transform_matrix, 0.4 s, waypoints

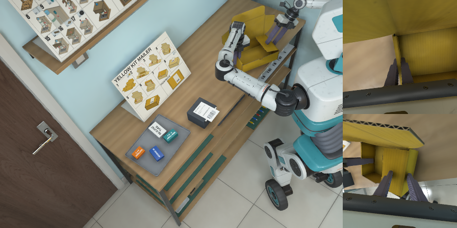R 562 -19 82, 0 55 -84, 1 -84 -55, 45. L 562 198 33, 2 0 -100, 1 -100 0, 9. Base. Camera -531 778 1400, 56 -6 -83, -34 -93 -15
right matrix: 1.000 0.008 -0.004 0.562 0.009 -0.838 0.546 -0.019 0.001 -0.546 -0.838 0.082; gripper: 0.045
left matrix: 1.000 0.008 0.015 0.562 0.008 -1.000 0.002 0.198 0.015 -0.002 -1.000 0.033; gripper: 0.009
base: 0.000 0.000 0.000

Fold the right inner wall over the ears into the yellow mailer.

right matrix: 1.000 0.007 -0.002 0.563 0.007 -0.997 0.078 -0.018 -0.001 -0.078 -0.997 0.037; gripper: 0.030
left matrix: 1.000 0.008 0.002 0.561 0.008 -1.000 -0.002 0.198 0.002 0.002 -1.000 0.023; gripper: 0.005
